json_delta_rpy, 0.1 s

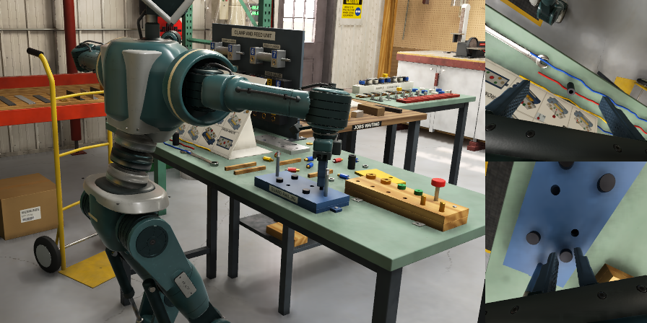R 375 -306 55, 0 -1 -100, 76 65 0, 26. L 280 361 174, -1 0 -100, -32 95 0, 110. Base. Camera -628 -1303 506, 57 77 -28, 81 -59 3

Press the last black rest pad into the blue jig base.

{"right": {"position": {"x": 0.0, "y": 0.0, "z": 1.9}, "rotation": {"roll": 0.1, "pitch": 0.2, "yaw": 0.0}}}
